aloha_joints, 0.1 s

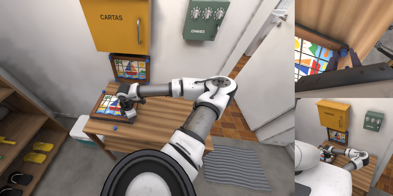R joints 46 97 -102 130 -93 77 143, 589 108 52, 0 -1 -100, -86 -51 0, 34. Torso joints 647. Base. Camera 248 1 635, 65 1 -76, 2 -100 0
[0.802, 1.685, -1.784, 2.267, -1.624, 1.340, 2.500, 0.31, 0.647, 0.000, 0.000, 0.000]

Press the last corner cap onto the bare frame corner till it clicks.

[0.796, 1.699, -1.756, 2.274, -1.596, 1.353, 2.509, 0.31, 0.647, 0.000, 0.000, 0.000]
